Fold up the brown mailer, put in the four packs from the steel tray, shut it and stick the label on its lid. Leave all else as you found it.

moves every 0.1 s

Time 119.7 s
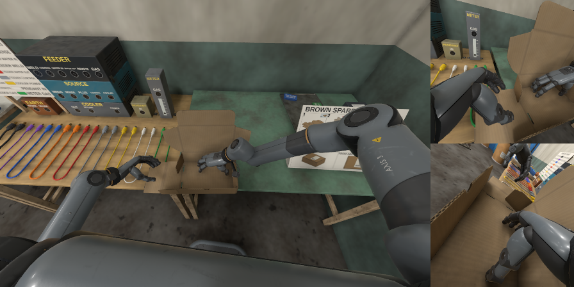C553 R497667335500600501402500520096t516485619i530611620m506615618r481614617e578560303 L435648320572569502502500400056t517489624i527417625m506417624r484417621e405603208

L498503443500500492500
L498504444499500492500e525479456
L500506447499501492500
L506514460
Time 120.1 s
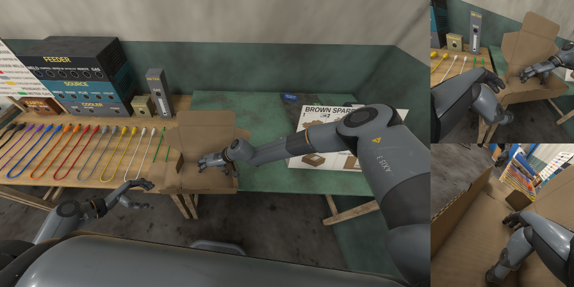C553 R497667335500600501402500520096t516485619i530611620m506615618r481614617e578560303 L435649295579561502502500400056t517489624i527417625m506417624r484417621e415594189

L511522477
L512525493499500500500
L510521503499500502500
L506512506
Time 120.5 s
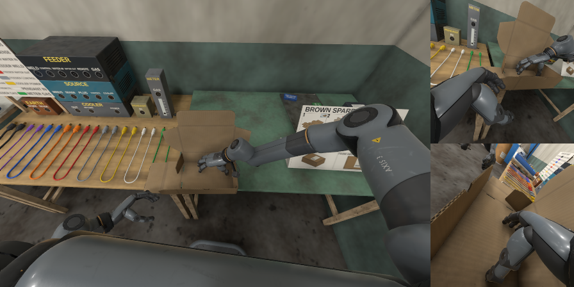C553 R497667334500600501402500520096t516485619i530611620m506615618r481614617e578560303 L439658289579561502502500400056t517489624i527417625m506417624r484417621e420594186

hold
hold
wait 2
L499501502500500500500
L499502504
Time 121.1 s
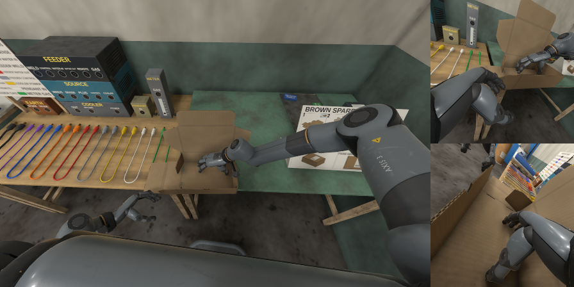C553 R497667335500600501402500520096t516485619i530611620m506615618r481614617e578560303 L440659289579562502502500400056t517489624i527417625m506417624r484417621e420594186

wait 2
L499501503
hold
L499501503t500502500i500499500m500499500r500498500
L500501514
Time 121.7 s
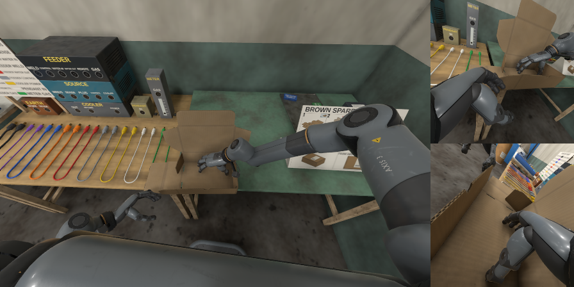C553 R497667335500600501402500520096t516485619i530611620m506615618r481614617e578560303 L440659290579562502502500400057t517490624i527417625m506416624r484417621e420595187

L501502529500500499500m500499500
L505503537500500495500t500503500i500496500m500496500r500497500
L511503536499500491500t500501500i500498500m500498500r500499500
L520503530499500489500t500505500i501493500m500495500r500495500
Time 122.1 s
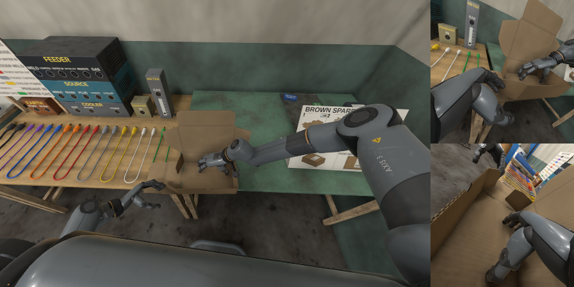C553 R497667334500600501402500520096t516485619i530611620m506615618r481614617e578560303 L442659303583556502502500400062t516492624i527415625m506414624r484414621e417603197

L527504523500500489500t500502500i500496500m500499500r500498500
L533504513500500491500t500507500i501490499m500494500r499494500
L535503505500500493500t500502500i501494499m500498500r500498500
L534502496t500507500i501490499m500493500r499494500
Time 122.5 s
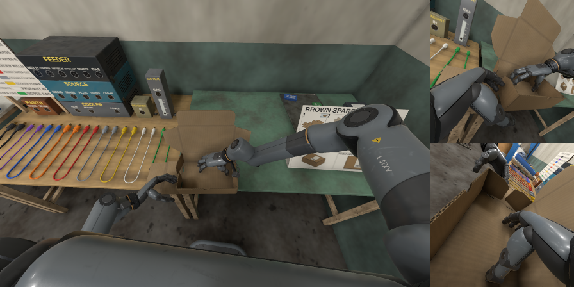C553 R497667334500600501402500520096t516485619i530611620m506615618r481614617e578560303 L456660308590543502502500400073t516497624i528407624m506409624r483409621e421608202

L531502489t501502500i500495500m500498500r500498500
L524502483t501507500i501491499m500493500r499493500
L517501481
L509501487t500504500i500496500m500496500
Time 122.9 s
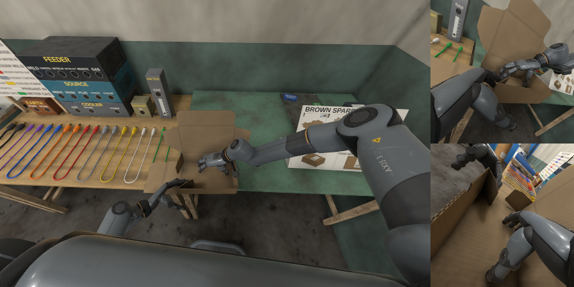C553 R497667335500600501402500520096t516485619i530611620m506615618r481614617e578560303 L467660301590543502502500400088t517504624i529397623m506402624r483402621e426606195

Li500502501
Li499506501
L500502503
hold
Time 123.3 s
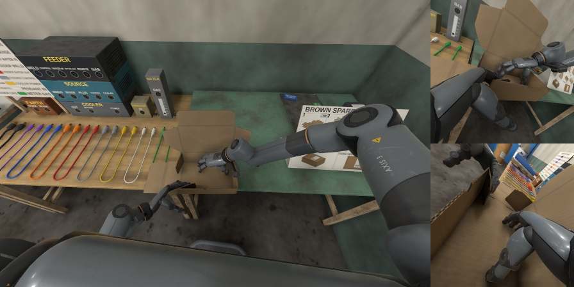C553 R497667334500600501402500520096t516485619i530611620m506615618r481614617e578560303 L468660300590543502502500400089t517505624i528400624m506401624r483401621e426605194

Li500503501
L499501502
L498501503t500502500i500501501m500498500r500498500
L489502511t500503499i500500501m500497500r500497500
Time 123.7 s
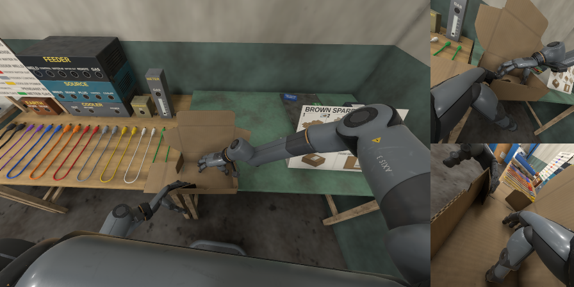C553 R497667335500600501402500520096t516485619i530611620m506615618r481614617e578560303 L468660300590543502502500400089t517506624i528401625m506401625r483401621e426605195

L477502521t500502500i500499501m500498500r500498500
L467502518500500501500t500505499i501495499m500494500r499494500
L461503508501499504500t500501500i500498500m500499500r500499500
L463507494506496510500t500505498i501494498m500494499r499495499
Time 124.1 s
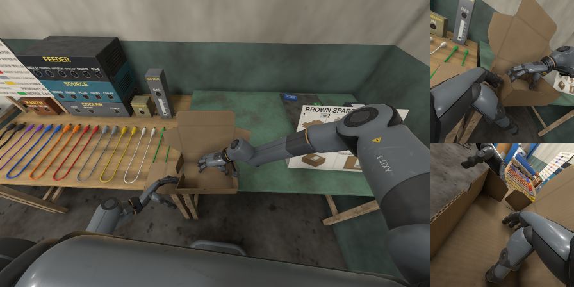C553 R497667334500600501402500520096t516485619i530611620m506615618r481614617e578560302 L455660305589545503502501400096t517510623i529397625m506396625r482396622e421607199

L468511484512493516500t500503499i500498499m500499500r500499500
L472514479516491519500t500507497i501493497m500493498r499492497e522485471
L473516477517490520500i500496498m500500501r500498500e517482472
L474517477518490521500i501495498m500495498r499494497e514482477
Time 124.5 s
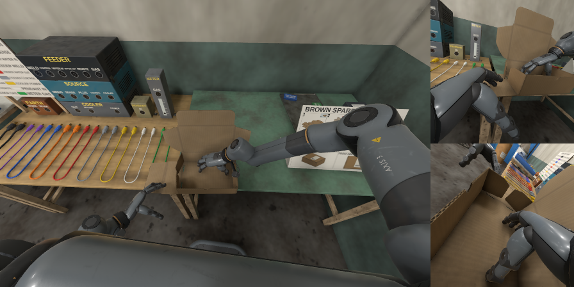C553 R496667335500600501402500520096t516485619i530611620m506615618r481614617e578560303 L441666297572564525511526404096t517517620i529391622m506391624r482390620e428600188

L476518479518491521500t500502499i500498499m500501500r500501500e518488484
L480522484519493520500t500502498i500497498m500495497r500496497e520499495
L484526490520496519500t500506497i501494496m500492495r499493496e519511506
L488530497520499518500t500512494i501490493m500487492r499487491e521522517
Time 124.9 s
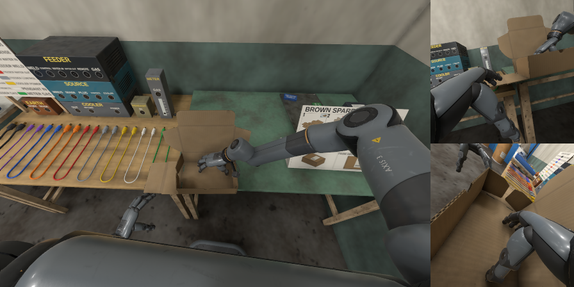C553 R497667335501600501402500520096t516485619i530611620m506615618r481614617e578560303 L432675289547571552508556417096t517519619i530387620m506387621r481386617e436599185

L492533501520501517500t500511494i501494496m500495497r500496497e520529528
L494534503521502517500t500506497i501494496m500494496r500495496e514530535
L495535504521502516500t500503498i500497498m500497498r500498499e504530540
L496531508516501513500t501503496i501493494m500492493r499492494e495525539
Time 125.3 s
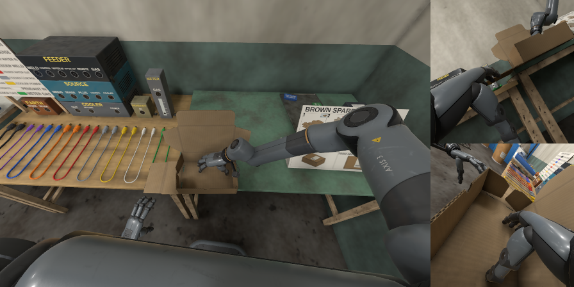C553 R497667335500600501402500520096t516485619i530611620m506615618r481614617e578560303 L428688290531560573489579440096t516530613i531379614m506378615r480378611e442612200

L497526513509501508500t501506494i501491492m500491492r499493494
L498517511504501504500r499493494
Lt500504497
L500502501t500502498i500499499r500498498
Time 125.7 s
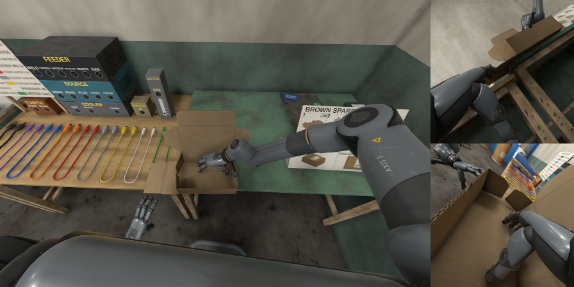C553 R497667334500600501402500520096t516485619i530611620m506615618r481614617e578560302 L427695293527555579482584448096t517536608i532370606m506369608r480370605e439617210

hold
hold
hold
L500500518499500500500
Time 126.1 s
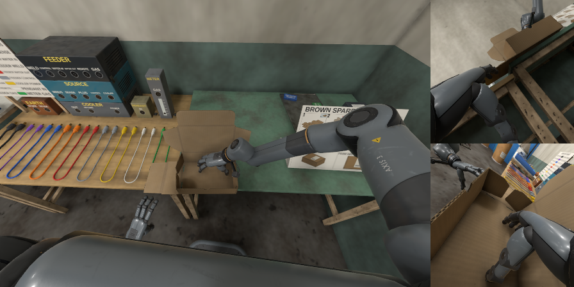C553 R497667335500600501402500520096t516485619i530611620m506615618r481614617e578560303 L427695293527555579482583448096t517537606i532370606m506369607r479369604e439617210

L501498532t500499500i500501500r500501501
L502488532499501501500i500501501m500501501
L501478522498503501500t500498502i500502503m500503503r500503503e497496489
L499472513498509501500t500498502i500501501m500501501r500504503e480490482
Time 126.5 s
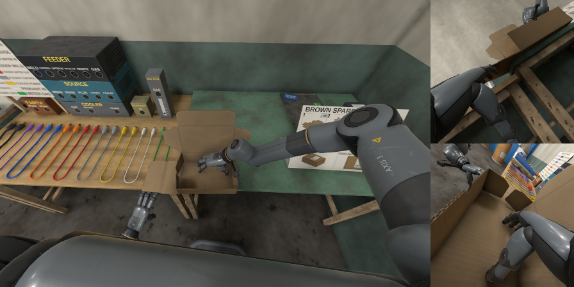C553 R497667334500600501402500520096t516485619i530611620m506615618r481614617e578560302 L428690304528557577480582447096t517535607i532371607m506370609r480371605e439617210

L498469507497514501500t499493505i500505503m500502501r501506505e467487483
L498471505496516502500t499486508i500508504m500504501e463485487
L499475506496516502500t499485509i500508505m500506503r500504503e466486493
L500478506496515502500t500482509i500509505m500507504r500503503e470489498
